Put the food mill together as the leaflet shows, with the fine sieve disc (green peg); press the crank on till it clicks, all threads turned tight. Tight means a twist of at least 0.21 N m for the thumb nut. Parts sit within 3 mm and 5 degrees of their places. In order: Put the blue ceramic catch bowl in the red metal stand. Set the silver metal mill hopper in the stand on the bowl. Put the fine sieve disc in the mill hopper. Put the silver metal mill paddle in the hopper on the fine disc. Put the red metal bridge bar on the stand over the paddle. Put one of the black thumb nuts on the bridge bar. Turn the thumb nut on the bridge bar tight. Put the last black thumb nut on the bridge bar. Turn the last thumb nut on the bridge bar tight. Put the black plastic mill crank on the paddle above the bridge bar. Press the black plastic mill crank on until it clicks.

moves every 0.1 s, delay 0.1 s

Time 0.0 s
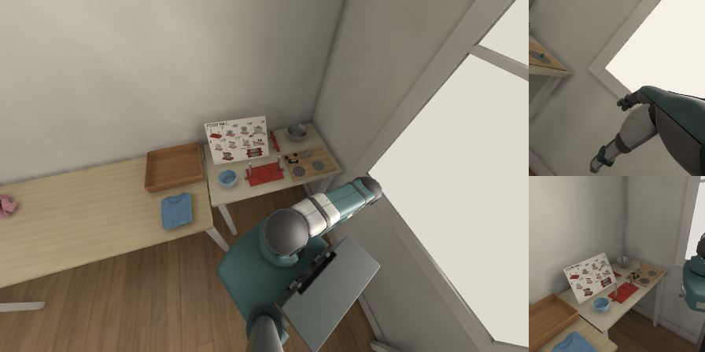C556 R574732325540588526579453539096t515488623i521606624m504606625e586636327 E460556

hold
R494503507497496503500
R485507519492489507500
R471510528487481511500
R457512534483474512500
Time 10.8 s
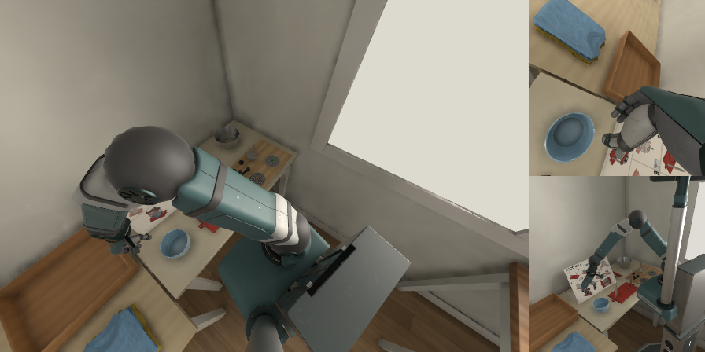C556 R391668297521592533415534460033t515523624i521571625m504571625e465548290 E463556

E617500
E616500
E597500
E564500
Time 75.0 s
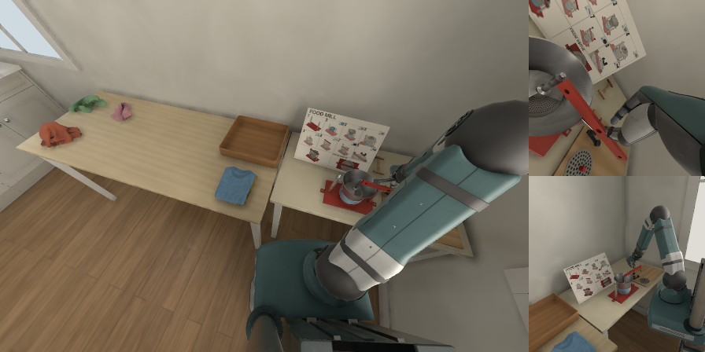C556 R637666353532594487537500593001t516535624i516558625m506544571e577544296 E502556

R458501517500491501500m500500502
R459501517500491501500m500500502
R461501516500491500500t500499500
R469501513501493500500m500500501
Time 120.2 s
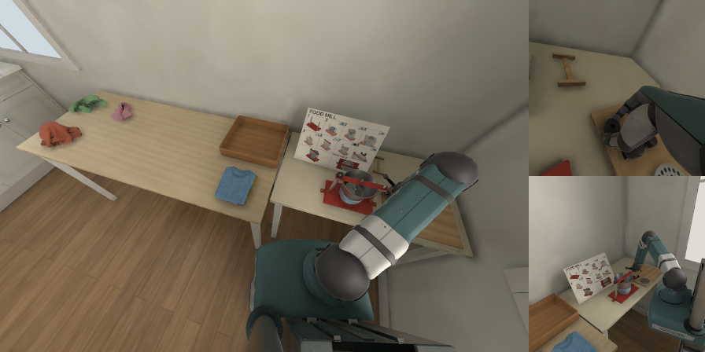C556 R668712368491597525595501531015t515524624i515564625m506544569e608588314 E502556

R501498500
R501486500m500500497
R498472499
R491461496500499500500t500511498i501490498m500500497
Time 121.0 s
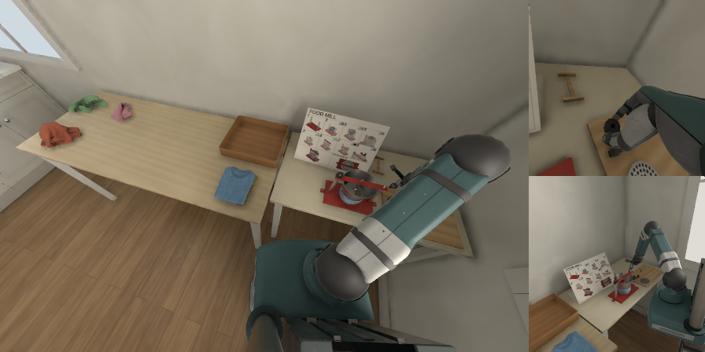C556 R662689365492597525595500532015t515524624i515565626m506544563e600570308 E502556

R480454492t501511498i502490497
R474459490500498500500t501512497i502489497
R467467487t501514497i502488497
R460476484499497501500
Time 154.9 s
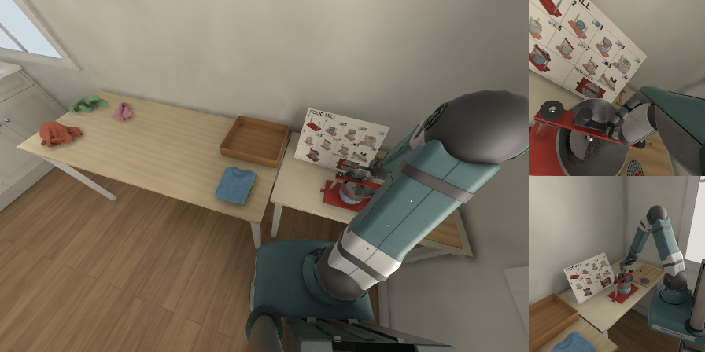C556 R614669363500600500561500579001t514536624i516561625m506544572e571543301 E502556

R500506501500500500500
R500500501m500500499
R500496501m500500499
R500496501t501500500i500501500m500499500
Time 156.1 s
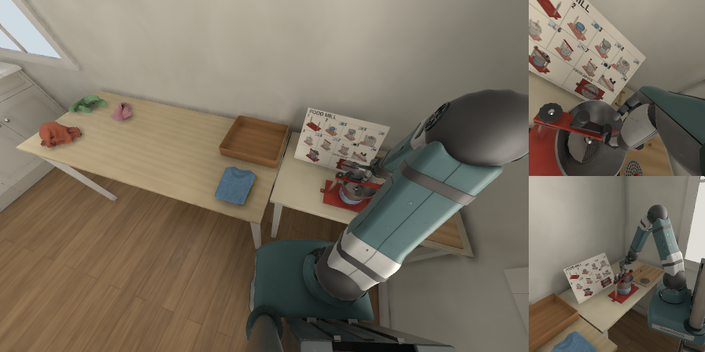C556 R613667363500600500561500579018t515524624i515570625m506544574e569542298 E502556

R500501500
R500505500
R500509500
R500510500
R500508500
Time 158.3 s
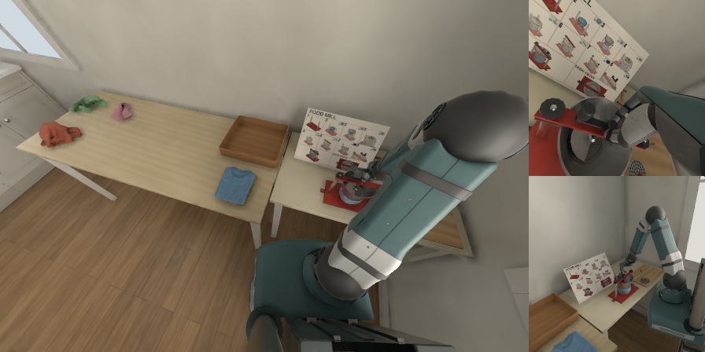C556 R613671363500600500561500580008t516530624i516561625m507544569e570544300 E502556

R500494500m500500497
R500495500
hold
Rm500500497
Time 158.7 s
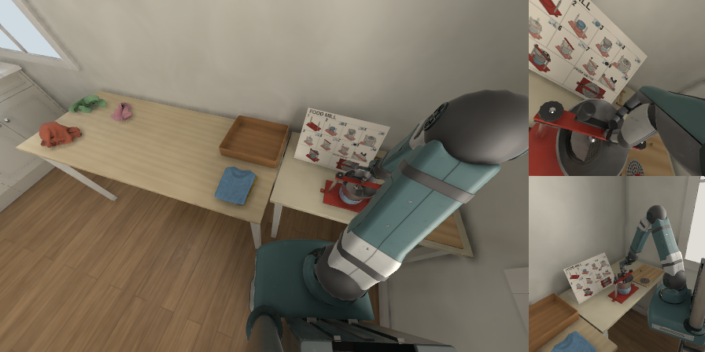C556 R613669363500600500561500579007t516530624i516562625m507544566e569543299 E502556

R500500500
hold
R500503500
R500506500
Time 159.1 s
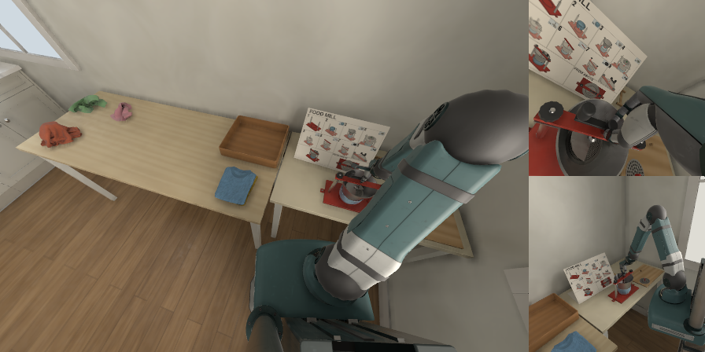C556 R613669363500600500561500579007t516531624i516562625m507544563e569543299 E502556

R500506500
R500505500
R500503500
hold
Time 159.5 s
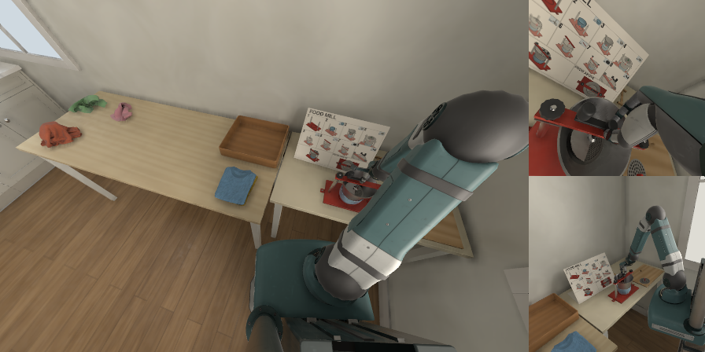C556 R613671363500600500561500580007t516530624i515562625m507544563e571544300 E502556

hold
Rt500506498i501494498
Rt500499500i500499500
Rt500498500i500502500
Rt500496500i500504500
Rt500495500i500507500m500500502
Rt500495500m500497504
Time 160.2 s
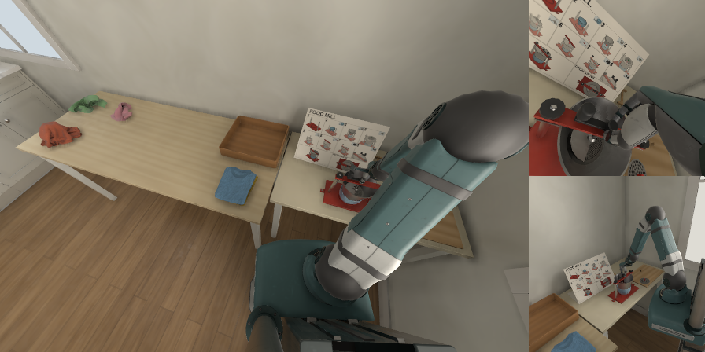C556 R613671363500600500561500579012t515528624i515564625m507544563e571544301 E502556

Rt500498500m500498507
Rm500499507
Rm499501506
Rm499502504
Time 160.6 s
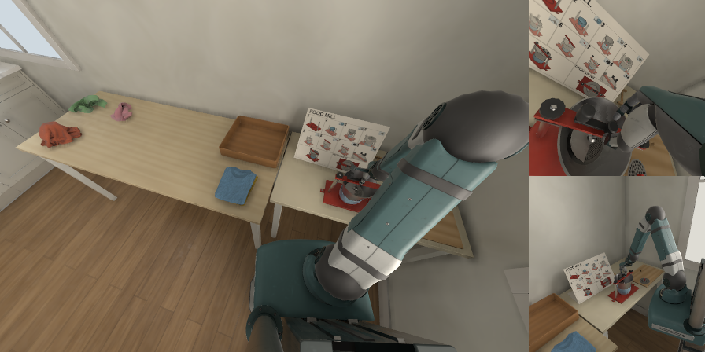C556 R613671363500600500561500579017t515524624i515570625m507542570e571544301 E502556

Rm500501502
hold
Rm500500501
R500492500
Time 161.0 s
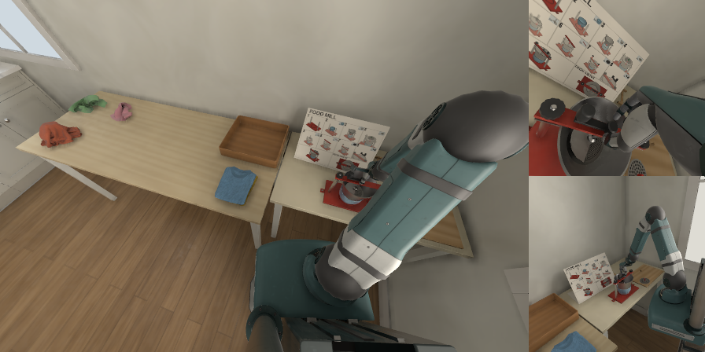C556 R613671363500600500561500579018t515524624i515570625m506543574e571544301 E502556

R500479499500501501500
R498467495503507504500
R495461489508518509500
R490459481513526513500t500488500i500512500
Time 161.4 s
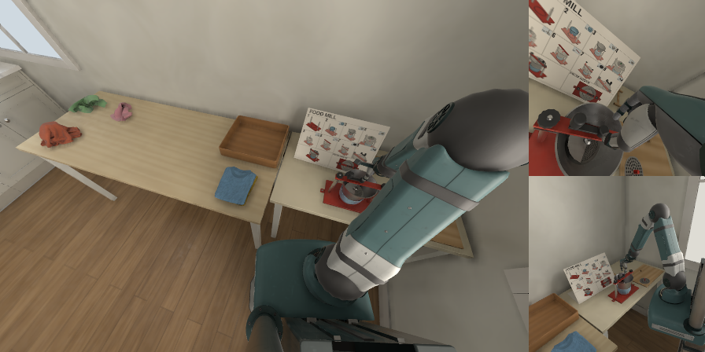C556 R613661361496600504567500574018t515524624i515570625m506543574e567540295 E502556

R486459475517529514500t500484500i500516500
R485465474517526512500
R487473478515521509500t500493500
R491484486511513505500
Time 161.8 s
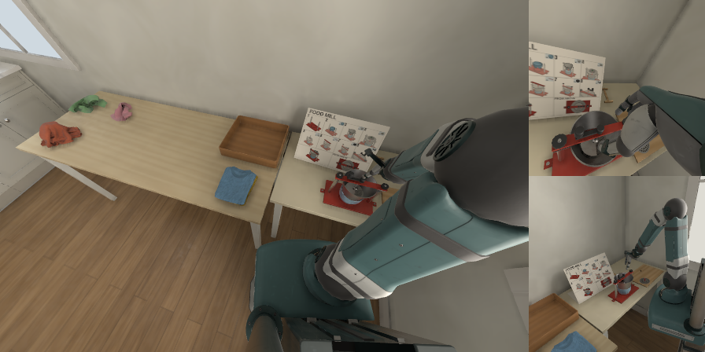C556 R606645353485594532590500543040t515509624i515585626m506543574e553532277 E502556

R496494494
hold
R501500501500500500500
hold
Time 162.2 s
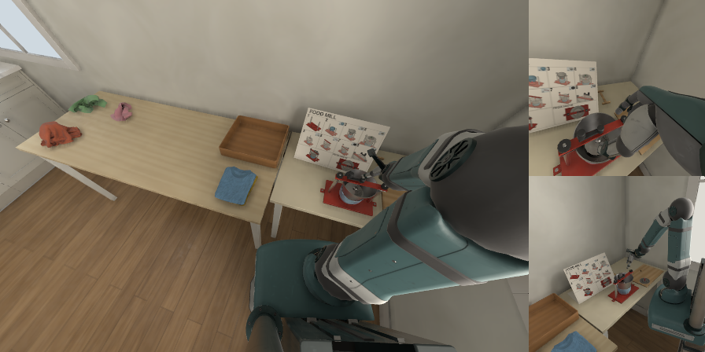C556 R605642350485591540594500535042t515508624i515586625m506543574e548531270 E502556

hold
hold
R500500500
hold
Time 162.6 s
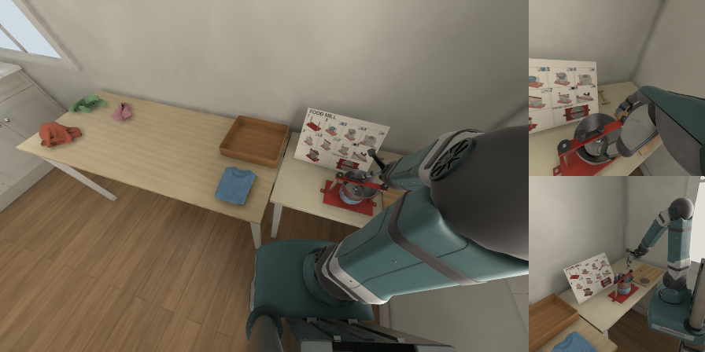C556 R605642350485591540594500535042t515508624i515586625m506543574e548531270 E502556

hold
hold
hold
hold
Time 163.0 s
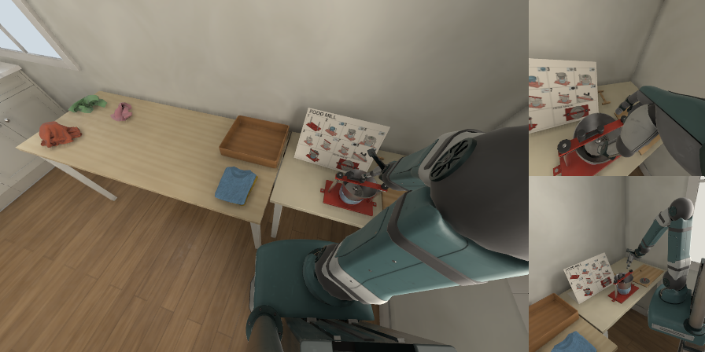C556 R605642350485591540594500535042t515508624i515586625m506543574e548531270 E502556

done
